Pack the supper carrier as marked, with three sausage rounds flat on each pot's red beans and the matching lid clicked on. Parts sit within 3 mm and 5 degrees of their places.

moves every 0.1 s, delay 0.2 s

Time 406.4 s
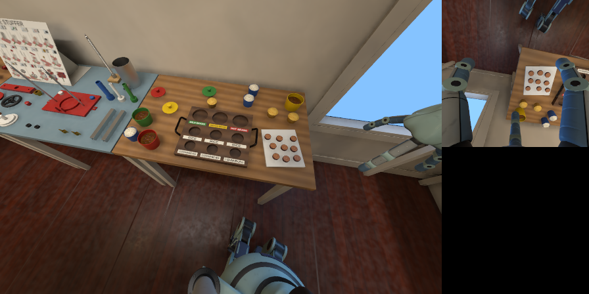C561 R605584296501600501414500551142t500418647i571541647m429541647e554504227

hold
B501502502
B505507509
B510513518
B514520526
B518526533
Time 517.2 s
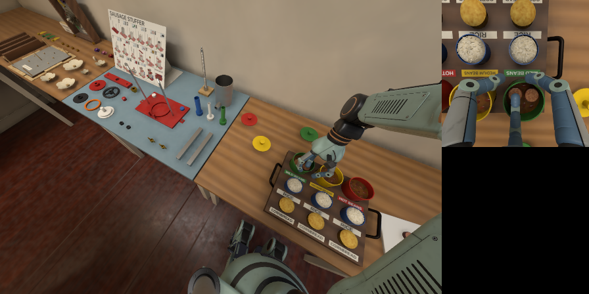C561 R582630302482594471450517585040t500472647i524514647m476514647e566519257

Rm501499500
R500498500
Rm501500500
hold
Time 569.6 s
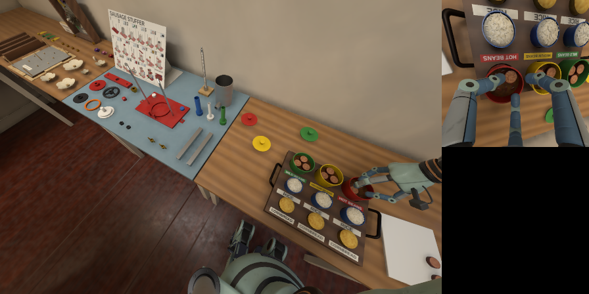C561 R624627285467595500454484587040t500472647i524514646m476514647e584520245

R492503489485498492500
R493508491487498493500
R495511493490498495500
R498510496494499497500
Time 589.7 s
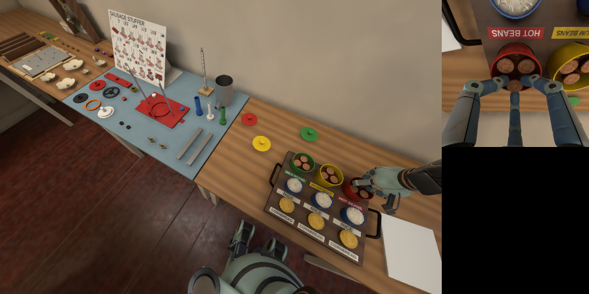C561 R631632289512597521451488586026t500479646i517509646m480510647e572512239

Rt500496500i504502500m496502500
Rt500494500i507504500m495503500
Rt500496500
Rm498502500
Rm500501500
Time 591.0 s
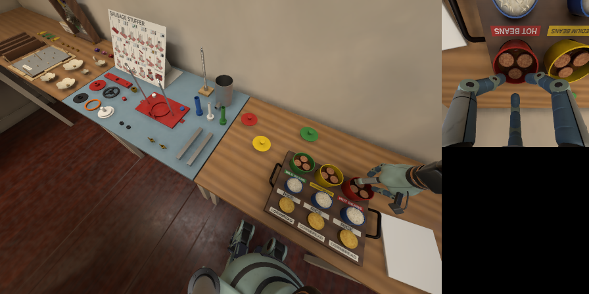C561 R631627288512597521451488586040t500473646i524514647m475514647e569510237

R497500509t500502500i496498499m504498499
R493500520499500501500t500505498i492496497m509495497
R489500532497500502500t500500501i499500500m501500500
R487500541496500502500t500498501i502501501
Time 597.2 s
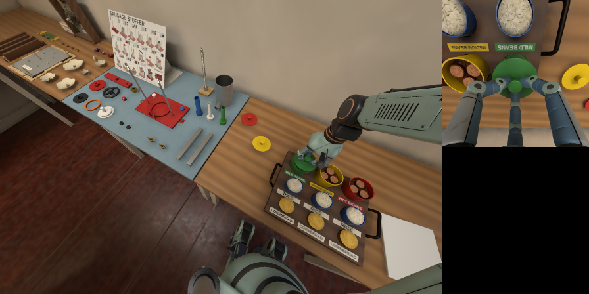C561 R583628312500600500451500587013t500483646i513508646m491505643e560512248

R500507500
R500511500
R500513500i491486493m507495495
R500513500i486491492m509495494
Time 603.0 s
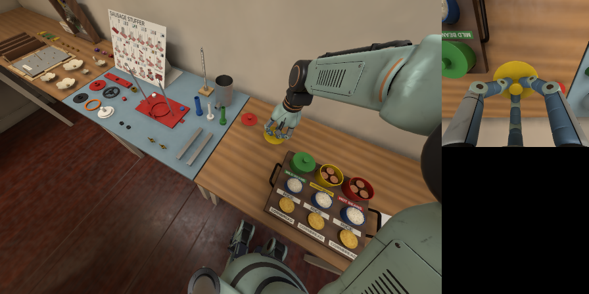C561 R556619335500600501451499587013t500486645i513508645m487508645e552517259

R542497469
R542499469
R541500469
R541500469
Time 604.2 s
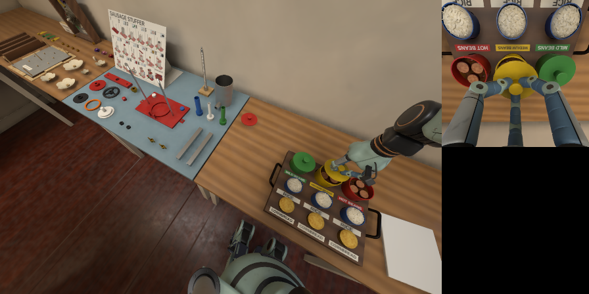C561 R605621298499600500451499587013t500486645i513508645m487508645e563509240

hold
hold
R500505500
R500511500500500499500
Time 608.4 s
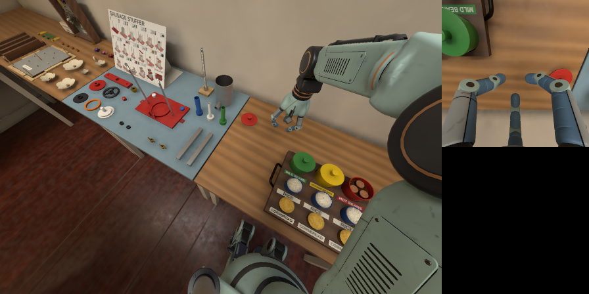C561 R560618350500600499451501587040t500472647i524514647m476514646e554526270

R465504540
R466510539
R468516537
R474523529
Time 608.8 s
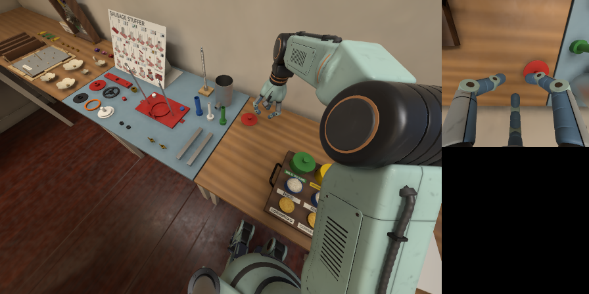C561 R544620368499600499451501587040t500472647i524514647m476514646e547540284

R483527520
R492523511
R497517504
R499509501
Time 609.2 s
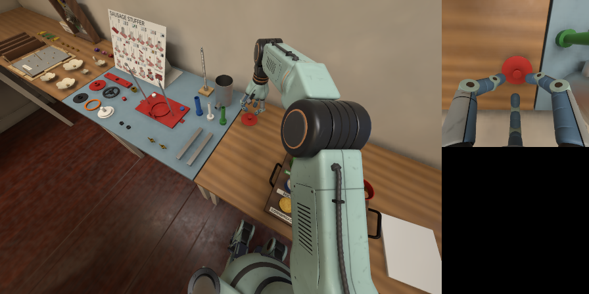C561 R536630377499600499451501587040t500472647i524514647m476514646e543553291

R500503500
hold
hold
hold
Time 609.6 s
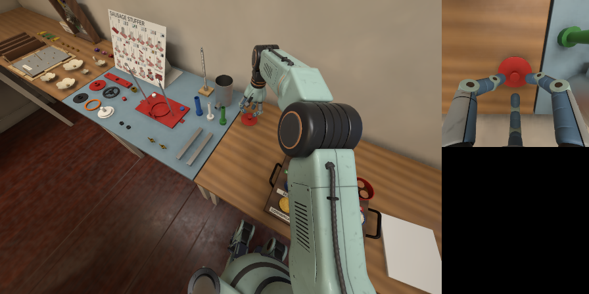C561 R536633378499600499451500587040t500472647i524514647m476514646e542555293

R501508501
R502517502501500499500
R502523502
R501524501
R501520500
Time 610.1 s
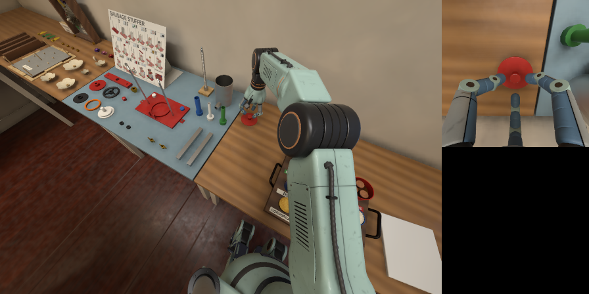C561 R536636378500600500451500587040t500472647i524514647m476514646e542556293

R500512500
hold
R500502500
hold
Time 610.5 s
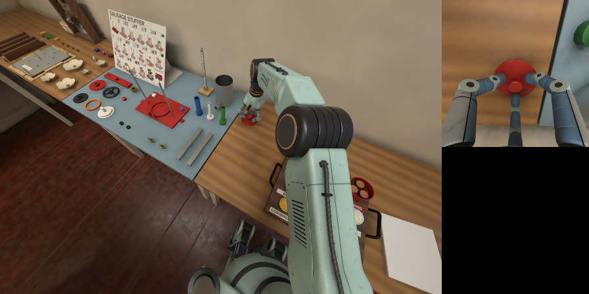C561 R537645378500600500451500587040t500472647i524514647m476514646e542559295

hold
Rt500506500i495497500m505497500
Rt500512500i490494500m510494500
Rt500512500i490494500m510494500
Rt500502499i497499499m503499499
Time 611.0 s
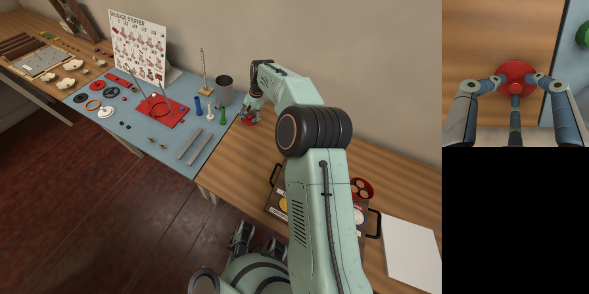C561 R537645378500600500451500587034t500475647i522513647m478513647e542559295

Rt500506497i492495496m508496496
Rt500502499i497498499m503499499
Rt500507498i492495497m508495497
Rt500511496i486493493m513492493
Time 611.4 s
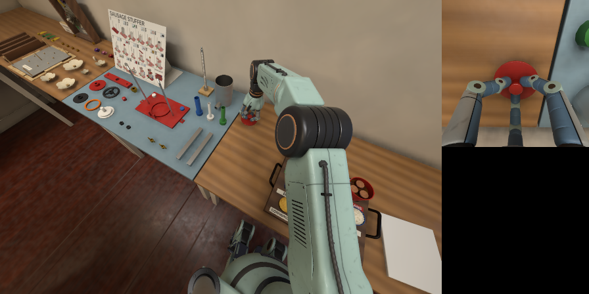C561 R537645378500600500451500587016t500484645i514508645m486508645e542559295

R500498500t500512494i484491491m516491491
R500490500t500511495
R500479500
R500465499
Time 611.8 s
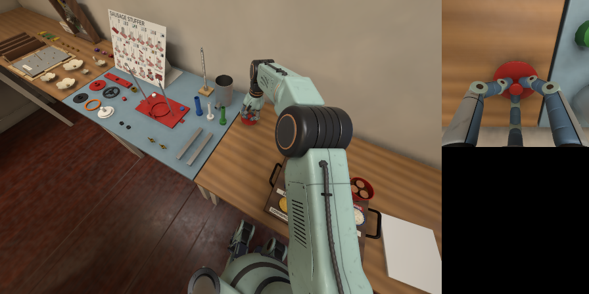C561 R537644378500600500451500587013t500486645i513508645m487507645e542559294

R502456498
R509454491
R517457483
R526466474
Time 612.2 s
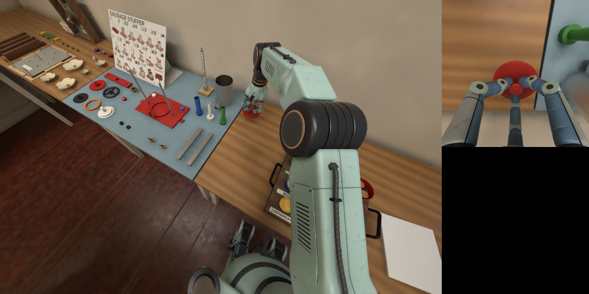C561 R538629377500600500451500587013t500486645i513507645m487507645e542554292

R532477467
R536487463
R538494462
R538498462
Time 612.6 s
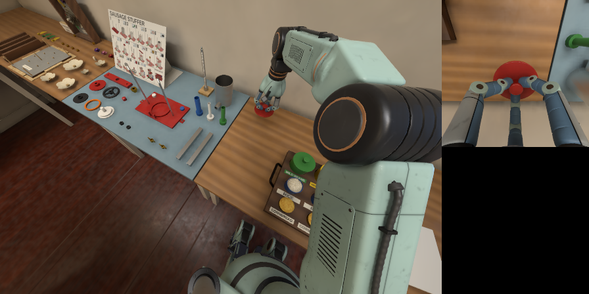C561 R549616365500600501451499587013t500486645i513507645m487507645e548538282

R537499463
R537500462
R536500463
R537500462
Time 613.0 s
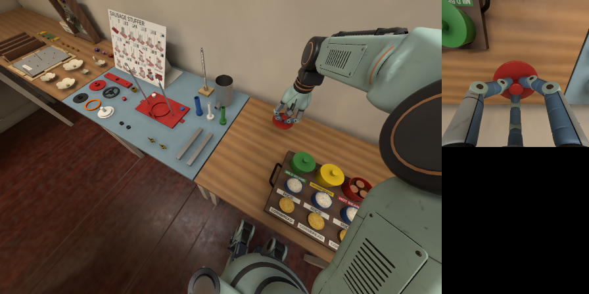C561 R566615349500600501451499587013t500486645i513507645m487507645e555525268

R538500462499501500500
R537499463
R538499462i485493491m515493492
R537500462
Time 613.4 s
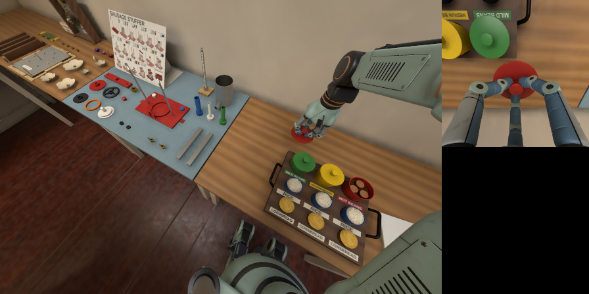C561 R582615332500600500451499587013t500486645i513507645m487507645e560517257

R537500463
R538500462
R538500462
R537500462
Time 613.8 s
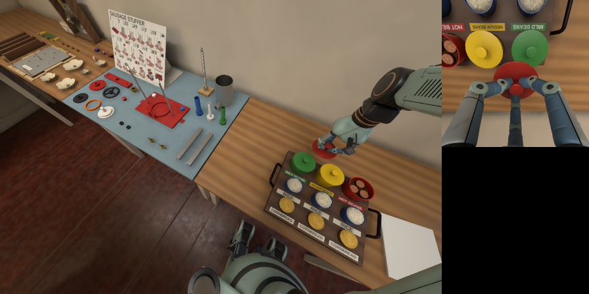C561 R598615315500600500451500587013t500487645i513508645m487508645e563513248

R537500463
R537502462
R536505464
R532510468
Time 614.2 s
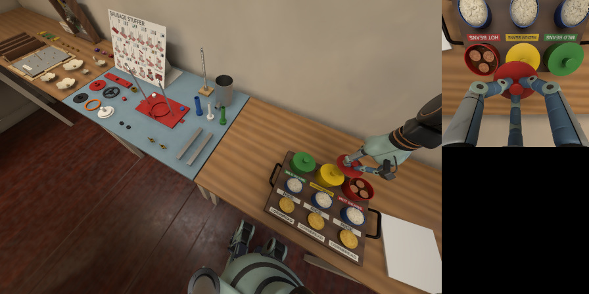C561 R614615299500600500451500587013t500487645i513508645m487508645e565511241

R525515475
R516516484
R507513493
R502507498
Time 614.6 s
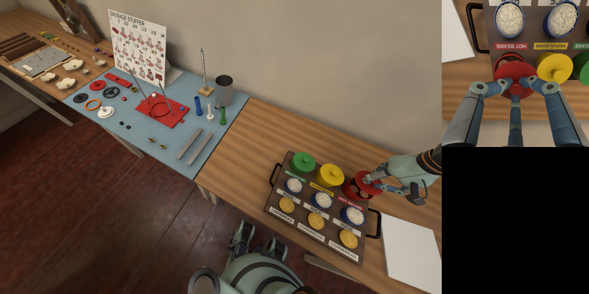C561 R627620286500600500451500587013t500487645i513508645m487508645e570511239

hold
R500500500
hold
R500501500
R500506499
R500511499
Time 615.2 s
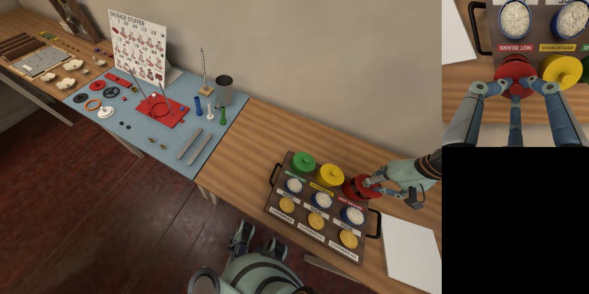C561 R628623285500600500451501587013t500487645i513508645m487508645e572512240

R500513499501500501500
R500513500
R500510500500500500500
R500506500
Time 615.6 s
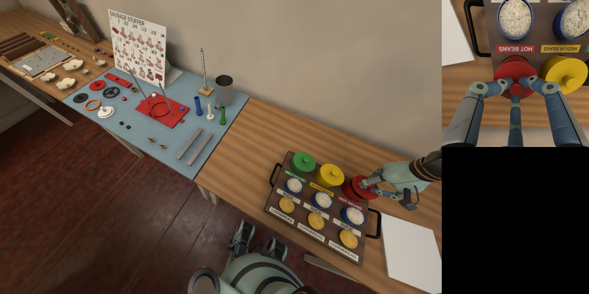C561 R628627284500600500451500587013t500487645i513508645m487508645e573513241

R500504500
R500505500
R500507500
R500509500
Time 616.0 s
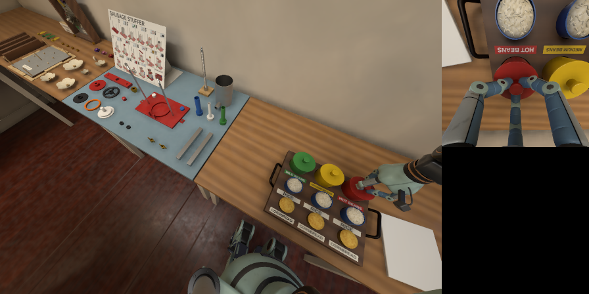C561 R628630284500600500451500587013t500487645i513508645m487508645e575514242

R500510500
R499512500i486491492m514491492
hold
hold
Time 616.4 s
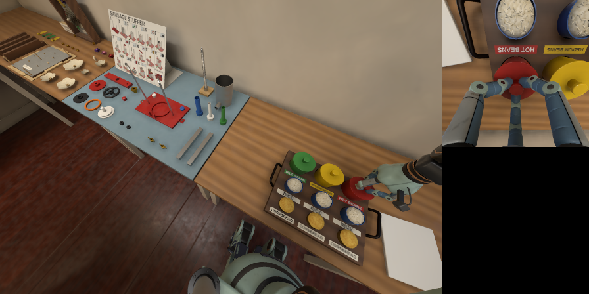C561 R629630285500600500451500587013t500487645i513508645m487508645e575514243

R500507500t500505498i493496497m507496497
R500503500t500501500i499500500m501500500
Rt500498500i502501500m498501500
R499503500t500496500i503502500m497502500
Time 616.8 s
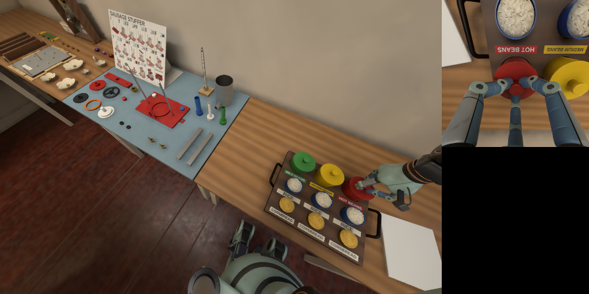C561 R628630285500600500451500587013t500487645i513508645m487508645e575514242

Rt500488501i509505501m491505501
R500502500t500485502i512507502m488507502
R500500499t500484502i513507502m487508502
R500498499t500486502i512506502m488507502
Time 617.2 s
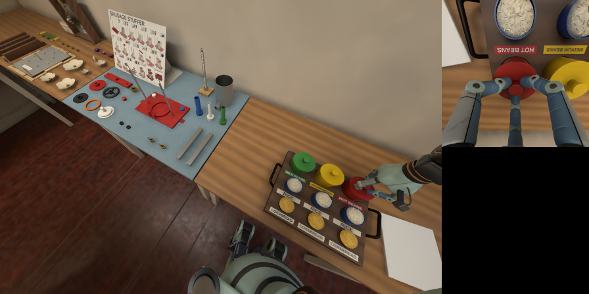C561 R628630284500600500451500587022t500482644i517510644m484510644e575514242

R500491500t500490502i509505502m491505502
R500481501t500501500i499499500m501499500
R499469499t500510498i488493497m511493497
R498461497t500505500i495497500m504498500
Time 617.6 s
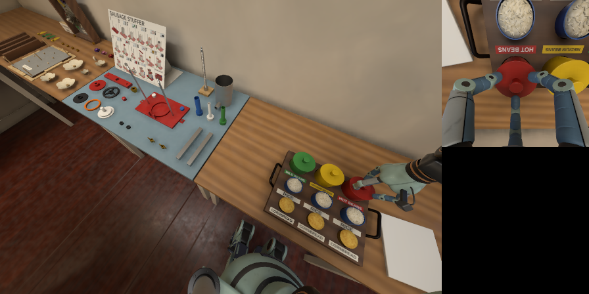C561 R628627284500600500451500587052t500465647i530517647m471517647e574514241

R494457494t500503499i496498499m503498499
R489456491t500507498i492496497m508496497
R482460484t500500501i502501501m498501501
R476468478
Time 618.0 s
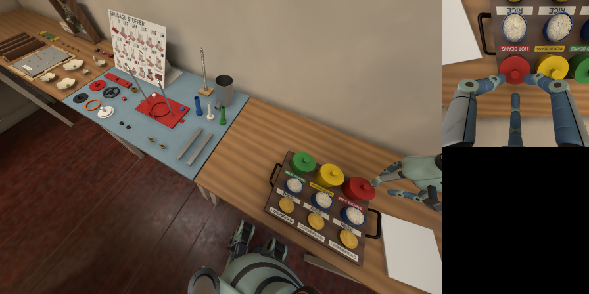C561 R626610282500600500451500587036t500473646i522513646m478513645e567509235

R472478475
R472486475499500501500m498501501
R477493479t500499500
R483497485
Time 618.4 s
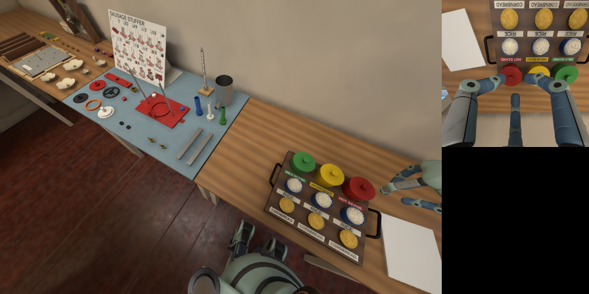C561 R616598273500600500451500587039t500473647i524514647m476514646e554504225

R492500493
hold
hold
R500500500
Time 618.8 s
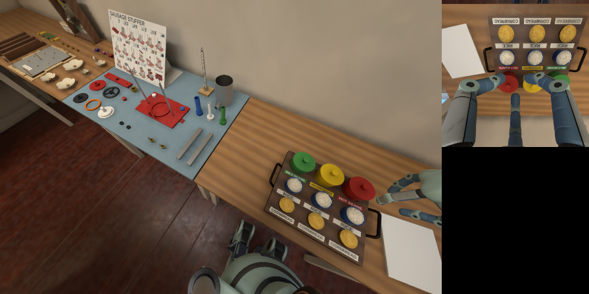C561 R609597268500600500451500587040t500472647i524514647m476514647e546502219

hold
hold
hold
hold
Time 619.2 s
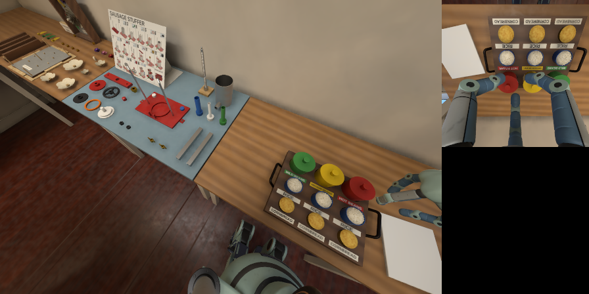C561 R609597268499600500451500587040t500472647i524514647m476514647e546502219

hold
hold
hold
hold
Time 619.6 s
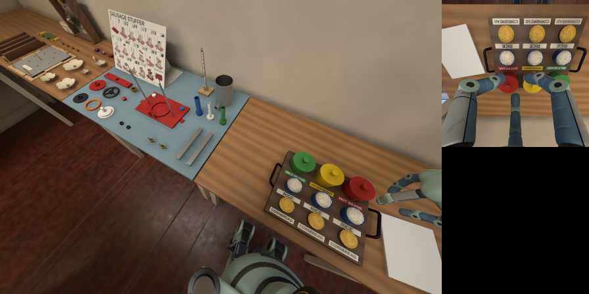C561 R609597268499600500451500587040t500472647i524514647m476514647e546502219

hold
hold
hold
hold
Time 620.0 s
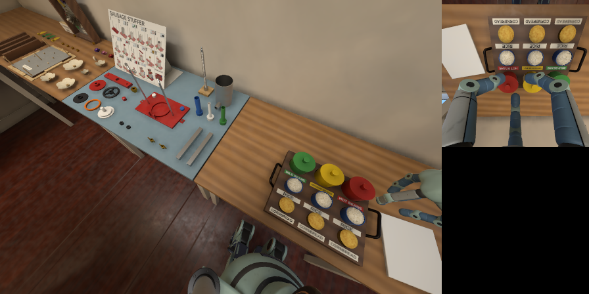C561 R609597268499600500451500587040t500472647i524514647m476514647e546502219

done
